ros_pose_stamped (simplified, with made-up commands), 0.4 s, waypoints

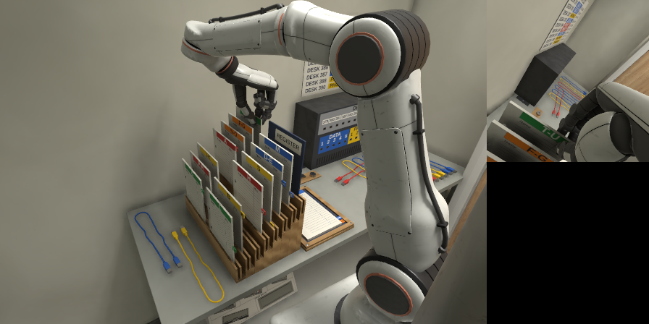R 610 -19 355, 0 -14 -99, 8 -99 14, 0, tips 21 56 176, 35 76 178, 9 76 177, -14 58 83, -30 58 75. Base. Camera -100 373 705, 76 -37 -53, -44 -90 -1
pose: {position: {x: 0.6102, y: -0.0190, z: 0.3549}, orientation: {x: 0.997, y: 0.042, z: -0.001, w: 0.068}}
gripper: {position: 0.0000}
thumb: {thumb_x: 0.0215, thumb_y: 0.0558, thumb_z: 0.1759}
index: {index_x: 0.0346, index_y: 0.0758, index_z: 0.1778}
middle: {middle_x: 0.0088, middle_y: 0.0764, middle_z: 0.1771}
ring: {ring_x: -0.0135, ring_y: 0.0576, ring_z: 0.0827}
little: {little_x: -0.0303, little_y: 0.0579, little_z: 0.0750}
base: {forward: 0.0000, left: 0.0000, turn_left: 0.000}

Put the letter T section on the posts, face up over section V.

pose: {position: {x: 0.6106, y: -0.0193, z: 0.3580}, orientation: {x: 0.997, y: 0.042, z: -0.001, w: 0.059}}
thumb: {thumb_x: 0.0243, thumb_y: 0.0826, thumb_z: 0.1647}
index: {index_x: 0.0310, index_y: 0.0624, index_z: 0.1722}
middle: {middle_x: 0.0079, middle_y: 0.0650, middle_z: 0.1710}
ring: {ring_x: -0.0147, ring_y: 0.0598, ring_z: 0.0799}
little: {little_x: -0.0302, little_y: 0.0589, little_z: 0.0727}
